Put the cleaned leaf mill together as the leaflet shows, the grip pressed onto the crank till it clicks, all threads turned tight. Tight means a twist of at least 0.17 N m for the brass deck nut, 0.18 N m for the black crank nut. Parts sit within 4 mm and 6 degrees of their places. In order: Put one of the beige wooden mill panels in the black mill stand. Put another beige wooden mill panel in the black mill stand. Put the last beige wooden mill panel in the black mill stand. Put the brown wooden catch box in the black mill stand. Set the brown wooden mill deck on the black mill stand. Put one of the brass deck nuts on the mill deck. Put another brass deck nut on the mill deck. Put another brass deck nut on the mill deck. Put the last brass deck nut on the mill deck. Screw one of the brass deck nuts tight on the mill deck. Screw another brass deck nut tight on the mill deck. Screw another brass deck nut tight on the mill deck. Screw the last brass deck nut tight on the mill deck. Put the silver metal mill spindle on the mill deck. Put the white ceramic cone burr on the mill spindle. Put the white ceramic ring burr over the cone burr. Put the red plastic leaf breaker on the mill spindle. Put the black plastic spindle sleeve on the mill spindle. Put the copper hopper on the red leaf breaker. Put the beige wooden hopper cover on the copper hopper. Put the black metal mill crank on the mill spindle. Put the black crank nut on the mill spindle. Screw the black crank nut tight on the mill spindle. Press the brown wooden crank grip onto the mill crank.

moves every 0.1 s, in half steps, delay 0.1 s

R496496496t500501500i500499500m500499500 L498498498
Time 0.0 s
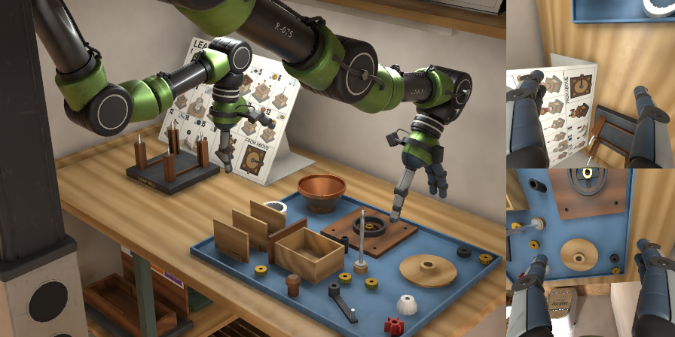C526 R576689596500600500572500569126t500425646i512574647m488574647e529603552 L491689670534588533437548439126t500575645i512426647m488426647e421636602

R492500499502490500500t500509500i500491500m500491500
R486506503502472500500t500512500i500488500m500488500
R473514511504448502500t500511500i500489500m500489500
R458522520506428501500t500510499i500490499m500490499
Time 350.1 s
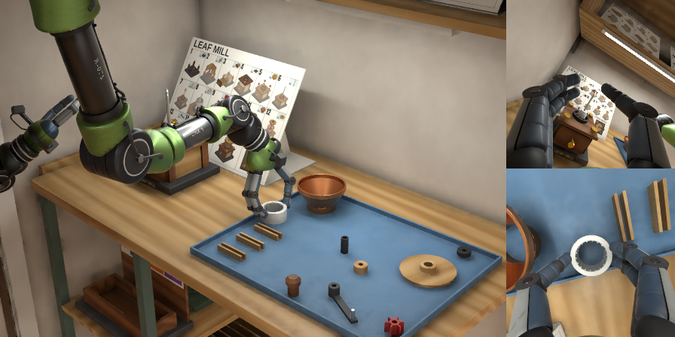C526 R505711638515595474418498443052t500466645i512534646m488535646e434647571 L394659670556464574560455433030t500524645i512477646m488477646e304633595

R455418552502490502500
R433406579502486500500
R416400594500484502500
R405396601500484500500
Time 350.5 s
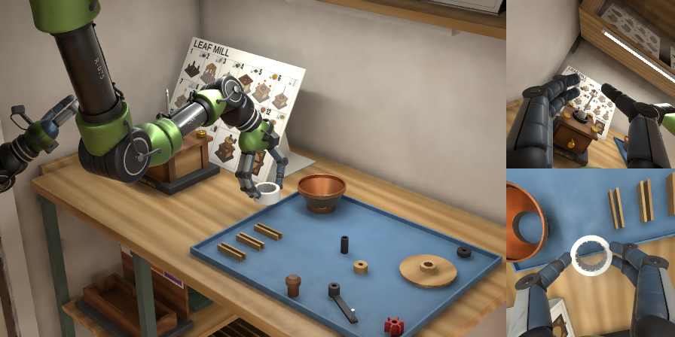C526 R499699646517596476421498438052t500466645i512534646m488535646e433646574 L394659670556463574560455433030t500524645i512477646m488477646e304633595

R399394602500482502500
R395394600500482502500
R395392598500482502500
R392392595500482500500
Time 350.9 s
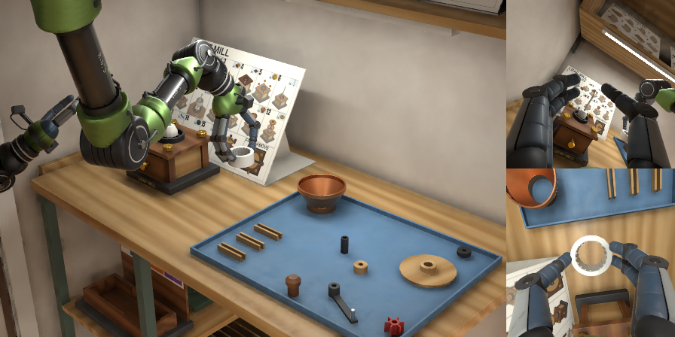C526 R483683662518596478428498431052t500466645i512534646m488535646e432644584 L394659670556464574560455433030t500524645i512477646m488477646e304633595

R392390593500482500500
R390390591500482500500
R388390591500482500500
R388392591500482500500
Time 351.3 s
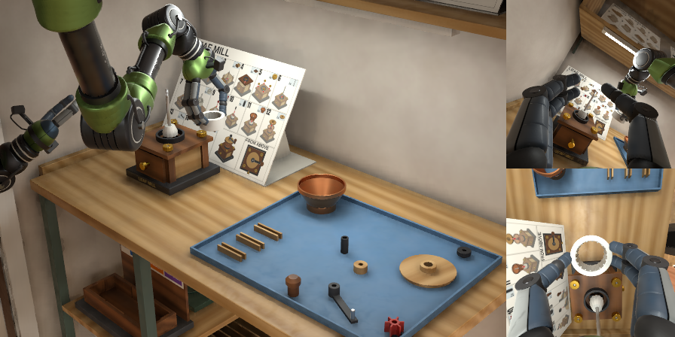C526 R467666677521596480435498424052t500466645i512534646m488535646e429639596 L394659670556464574560455433030t500524645i512477646m488477646e304633595

R388396591498484500500
R394416590498484500500
R402442588498486498500
R428484565500488500500
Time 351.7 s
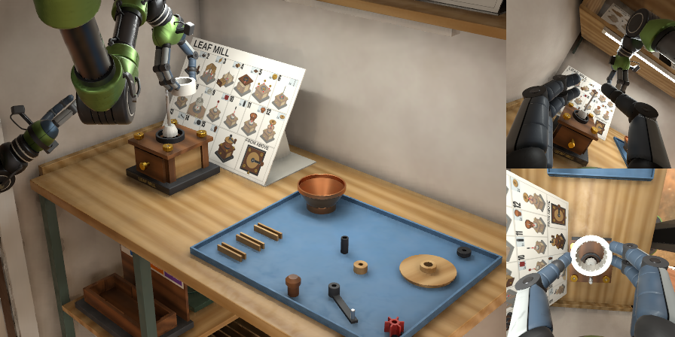C526 R450652692523595481442498419052t500466645i512534646m488535646e423630610 L394659670556464574560455433030t500524645i512477646m488477646e304633595

R457518538500492500500
R481528514
R494520503
hold
